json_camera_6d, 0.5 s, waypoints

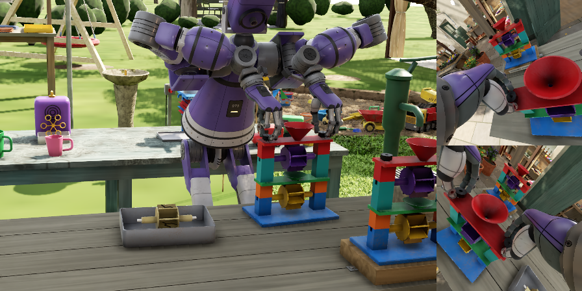R 140 -33 1769, -4 97 25, 62 22 -75, 28, tips 15 25 124, 24 68 126, 7 69 125, -10 40 66. L 308 -44 1833, -5 97 24, -65 -21 73, 31, tips 15 -24 124, 24 -70 125, 6 -69 125, -10 -40 66. Base. Camera 665, 4 -97 -25
{"right": {"position": [0.140, -0.033, 1.769], "rotation": [0.782, -0.127, 0.610, 0.622, 0.220, -0.752], "gripper": 0.028, "thumb": [0.015, 0.025, 0.124], "index": [0.024, 0.068, 0.126], "middle": [0.007, 0.069, 0.125], "ring": [-0.010, 0.040, 0.066]}, "left": {"position": [0.308, -0.044, 1.833], "rotation": [-0.761, 0.125, -0.636, -0.647, -0.215, 0.732], "gripper": 0.031, "thumb": [0.015, -0.024, 0.124], "index": [0.024, -0.070, 0.125], "middle": [0.006, -0.069, 0.125], "ring": [-0.010, -0.040, 0.066]}, "base": [0.000, 0.000, 0.000]}

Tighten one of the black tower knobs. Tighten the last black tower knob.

{"right": {"position": [0.141, -0.032, 1.768], "rotation": [0.381, -0.219, 0.898, 0.924, 0.125, -0.361], "gripper": 0.020, "thumb": [0.015, 0.026, 0.124], "index": [0.024, 0.056, 0.126], "middle": [0.006, 0.065, 0.126], "ring": [-0.010, 0.040, 0.065]}, "left": {"position": [0.307, -0.043, 1.833], "rotation": [-0.339, 0.220, -0.915, -0.940, -0.122, 0.319], "gripper": 0.018, "thumb": [0.015, -0.027, 0.124], "index": [0.024, -0.062, 0.125], "middle": [0.006, -0.059, 0.125], "ring": [-0.010, -0.040, 0.065]}, "base": [0.000, 0.000, 0.000]}
